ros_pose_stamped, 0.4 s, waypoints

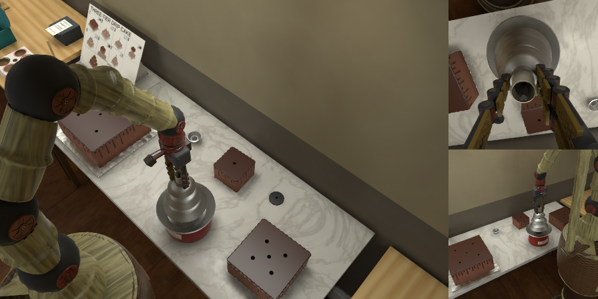R 442 130 305, 0 0 -100, 0 100 0, 40. Base. Camera 145 -493 1356, 36 48 -80, 78 -62 -2
pose: {position: {x: 0.4423, y: 0.1299, z: 0.3045}, orientation: {x: -0.001, y: 1.000, z: 0.000, w: 0.000}}
gripper: {position: 0.0398}
base: {forward: 0.0000, left: 0.0000, turn_left: 0.000}

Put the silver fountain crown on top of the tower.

pose: {position: {x: 0.4424, y: 0.1301, z: 0.3075}, orientation: {x: 0.000, y: 1.000, z: 0.001, w: 0.001}}
gripper: {position: 0.0559}
base: {forward: 0.0001, left: -0.0002, turn_left: 0.000}
